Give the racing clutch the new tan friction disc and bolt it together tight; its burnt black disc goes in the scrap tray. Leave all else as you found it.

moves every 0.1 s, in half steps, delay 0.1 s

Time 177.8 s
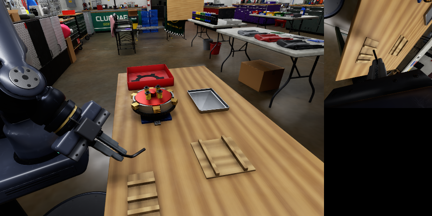C531 R477579321562578507549454574004e409463353

R513538473537554514500
R513546490534546517500
R514548503531540517500
R513550510530536515500
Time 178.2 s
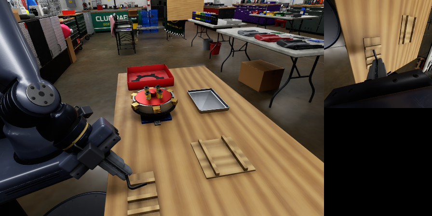C531 R480587316555584506577447535004e418464344

R507546510520524511500
R503538506510514507500
R501522501
R501510501501502501500
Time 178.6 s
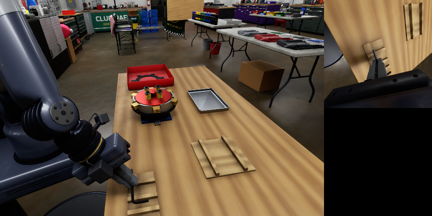C531 R482596317549587508585450515004e428468336

hold
hold
hold
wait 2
R503512500500500497500
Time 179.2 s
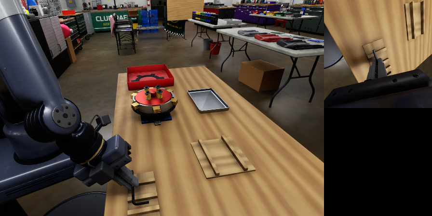C531 R482597318549587508586450515004e429468335

R508522500
R508522500500500497500
R503516500500500497510
R500508500500500500507
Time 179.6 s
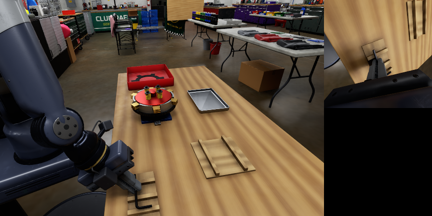C531 R483601318551586509584449515004e433470331

hold
R499502501
hold
hold
R489486500500500500540
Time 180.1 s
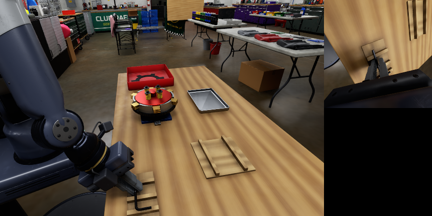C531 R483601318551586509584449515011e434471330

R476468502500500500540
R460454509500500500540
R451446516500500500536
R444440520
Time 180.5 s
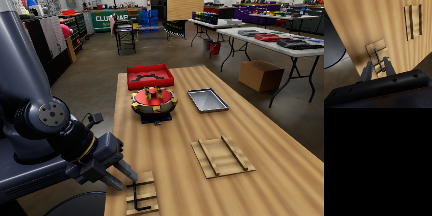C531 R477594319551586509584448515038e426467336

R441440520
R446448517
R456456516
R475474509
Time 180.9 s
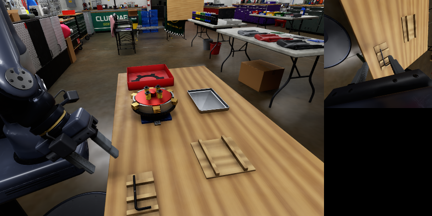C531 R465582323551586508584448515061e407463355

hold
hold
hold
R501500501
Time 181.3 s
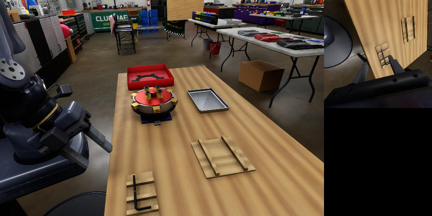C531 R463580323551586509584448515061e403463361

hold
hold
hold
hold
hold
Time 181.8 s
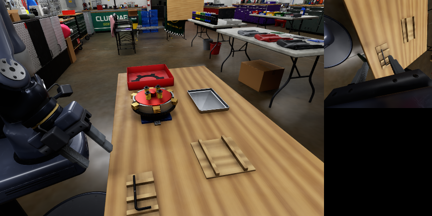C531 R463580324551586509584448515061e403463361

hold
hold
hold
hold
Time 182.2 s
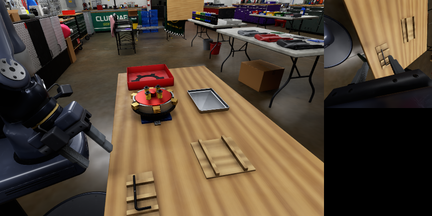C531 R463580324551586509584448515061e403463361

done
